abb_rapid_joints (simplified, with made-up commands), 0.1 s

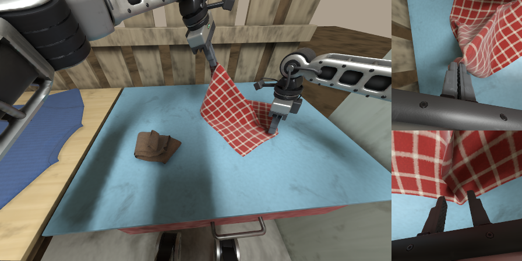R joints 94 45 -97 91 -88 93 -13, 476 -253 171, -7 -10 -99, 85 -53 0, 34. L joints 107 4 -97 44 -64 72 -67, 615 -29 337, 24 -41 -88, -92 20 -34, 2. Torso joints 288. Base. Head 3 46. Camera 121 4 504, 69 4 -72, 5 -100 0
T_ROB_R: MoveAbsJ [94.4,45.5,-97.2,90.8,-88.4,92.8,-13.3], v10, fine, tool0;
T_ROB_R: g_MoveTo 34.1;
T_ROB_L: MoveAbsJ [107.5,4.1,-97.0,43.6,-63.7,72.0,-67.1], v10, fine, tool0;
T_ROB_L: g_MoveTo 1.9;
Set_torso [288.2];
Set_base [0.0,0.0,0.0];
Set_head [3.0,45.9];

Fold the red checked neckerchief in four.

T_ROB_R: MoveAbsJ [92.9,45.4,-97.7,90.7,-89.4,91.1,-13.2], v100, fine, tool0;
T_ROB_L: g_MoveTo 2.4;
Set_base [0.1,0.1,0.0];
